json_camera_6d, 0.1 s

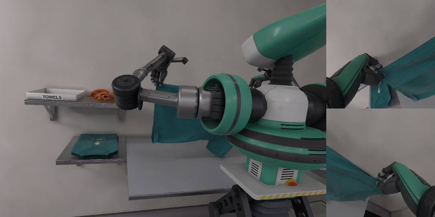R 578 -107 1147, -15 88 44, -19 -47 86, 1, tips 18 43 122, 23 59 126, 5 59 125, -13 53 122, -28 55 109. L -17 -135 1009, -16 87 46, 17 49 -86, 0, tips 17 -43 122, 21 -58 125, 5 -57 125, -12 -52 122, -28 -54 109. Base. Camera 1354, 9 -98 -19
{"right": {"position": [0.578, -0.107, 1.147], "rotation": [-0.970, -0.047, -0.237, -0.189, -0.466, 0.864], "gripper": 0.001, "thumb": [0.018, 0.043, 0.122], "index": [0.023, 0.059, 0.126], "middle": [0.005, 0.059, 0.125], "ring": [-0.013, 0.053, 0.122], "little": [-0.028, 0.055, 0.109]}, "left": {"position": [-0.017, -0.135, 1.009], "rotation": [0.972, 0.053, 0.228, 0.175, 0.485, -0.857], "gripper": 0.000, "thumb": [0.017, -0.043, 0.122], "index": [0.021, -0.058, 0.125], "middle": [0.005, -0.057, 0.125], "ring": [-0.012, -0.052, 0.122], "little": [-0.028, -0.054, 0.109]}, "base": [0.000, 0.000, 0.000]}

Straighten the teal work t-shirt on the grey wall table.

{"right": {"position": [0.588, -0.126, 1.113], "rotation": [-0.970, -0.047, -0.237, -0.189, -0.466, 0.864], "gripper": 0.000, "thumb": [0.019, 0.069, 0.109], "index": [0.020, 0.039, 0.118], "middle": [0.005, 0.050, 0.121], "ring": [-0.013, 0.053, 0.122], "little": [-0.028, 0.055, 0.109]}, "left": {"position": [-0.008, -0.154, 0.974], "rotation": [0.972, 0.053, 0.227, 0.174, 0.483, -0.858], "gripper": 0.000, "thumb": [0.019, -0.068, 0.109], "index": [0.020, -0.040, 0.117], "middle": [0.005, -0.049, 0.121], "ring": [-0.012, -0.052, 0.122], "little": [-0.028, -0.054, 0.109]}, "base": [0.000, 0.000, 0.000]}
